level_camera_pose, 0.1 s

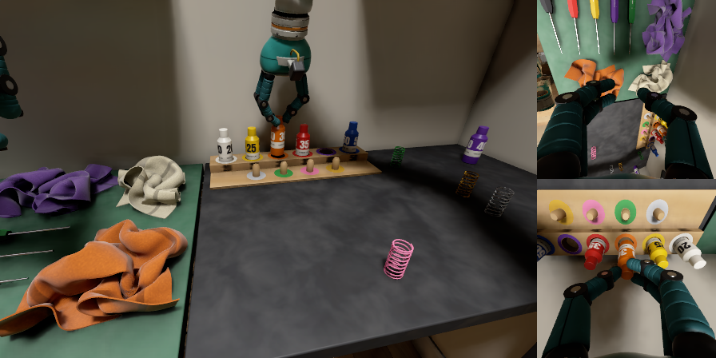R 23 119 490, -7 96 27, -97 0 -24, 8, tips 0 -15 145, 12 8 146, -12 13 146. L -239 51 201, -6 94 34, -17 -34 92, 30, tips 0 24 145, 12 -24 146, -12 -23 146. Base. Head -14 29. Camera 233, 0 48 88, 100 0 0
R506530372493596527403500476008t500500500i500500500m500500500 L440513300494594534483466592030t500500500i500500500m500500500 B500500500 E500500

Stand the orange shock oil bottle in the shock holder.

R506530372493596526403500476000t500506498i500497499m500494498
